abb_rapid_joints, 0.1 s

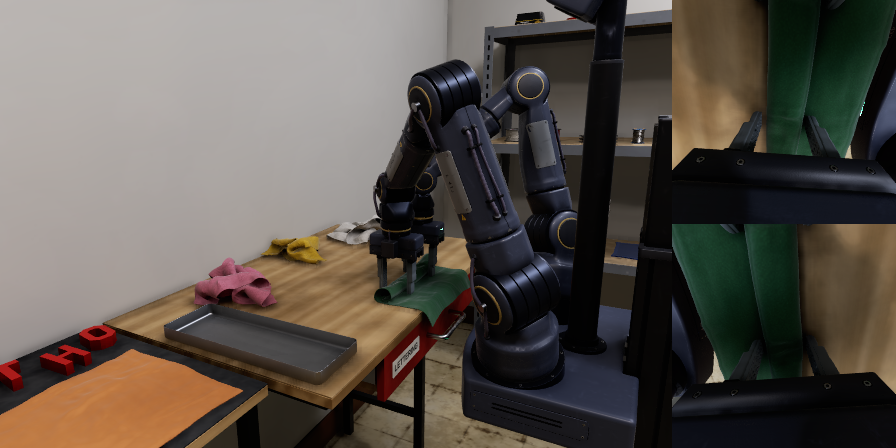R joints -42 22 -16 118 -16 52 -52, 347 -81 815, 0 0 -100, 100 0 0, 55. L joints -34 25 -1 115 -20 53 -43, 347 48 815, -1 0 -100, -100 0 1, 56. Torso joints 358. Base. Camera -106 1013 1219, 52 -82 -24, -85 -53 -3
T_ROB_R: MoveAbsJ [-41.9,21.6,-15.5,117.8,-15.5,51.6,-52.0], vmax, fine, tool0;
T_ROB_R: g_MoveTo 54.8;
T_ROB_L: MoveAbsJ [-34.0,24.6,-0.9,115.1,-20.1,53.5,-43.1], vmax, fine, tool0;
T_ROB_L: g_MoveTo 55.9;
Set_torso [358.0];
Set_base [0.0,0.0,0.0];

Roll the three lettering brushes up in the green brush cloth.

T_ROB_R: MoveAbsJ [-41.9,21.6,-15.5,118.0,-15.5,51.5,-52.0], vmax, fine, tool0;
T_ROB_R: g_MoveTo 53.3;
T_ROB_L: MoveAbsJ [-33.9,24.7,-0.8,114.9,-20.0,53.5,-43.2], vmax, fine, tool0;
T_ROB_L: g_MoveTo 54.4;
Set_base [-0.1,0.2,0.0];
